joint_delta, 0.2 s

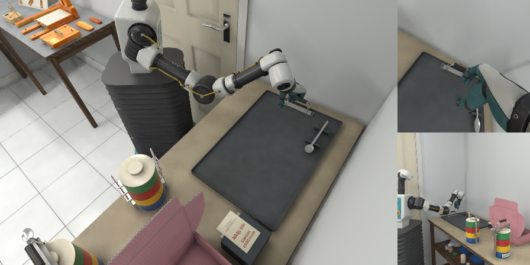R joints 66 22 68 43 -101 -39, 657 -336 919, 0 1 -100, 75 66 1, 42, tips 15 18 124, 24 75 125, 6 75 125, -10 40 66, -22 39 59. Torso joints 230. Base. Camera 385 -1081 1649, -9 63 -77, 100 4 -9

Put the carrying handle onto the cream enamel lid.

R496500512501495505501t500500500m500500500r500500500l501500499 B521486556
